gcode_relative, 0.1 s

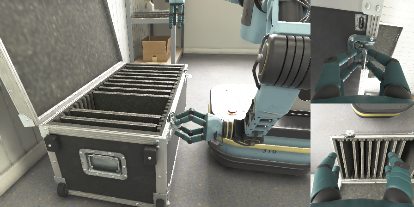R 393 -129 555, 0 0 -100, 0 100 0, 112, tips 19 -66 131, 19 66 131, -19 66 131, -19 -66 131. L 325 311 282, 100 -1 -1, 1 10 100, 23, tips 18 20 131, 19 -19 131, -19 -19 131, -19 19 131. Camera 264 900 642, 21 -88 -43, -98 -22 -3

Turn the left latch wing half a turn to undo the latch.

T2 G91 G1 X-4.3 Y0.2 Z0.2 A0.0 B0.0 C0.0 S22.4
